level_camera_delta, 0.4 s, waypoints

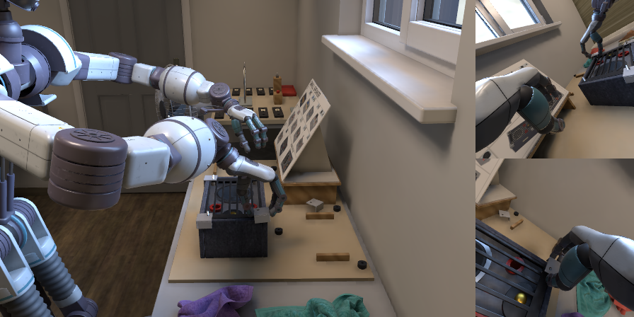R 52 581 1099, 10 99 -4, 99 -10 1, 37, tips 21 27 153, 34 84 155, 9 84 155. L 42 555 1541, 31 88 -35, -57 47 67, 58, tips 22 -18 153, 34 -97 155, 9 -97 155. Base. Camera 1588, -1 37 93, 100 3 0

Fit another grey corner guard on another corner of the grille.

R501504500505501504485t502519496i499490498m499490497 L500500500500500500499t500500500i500500500 B500500500
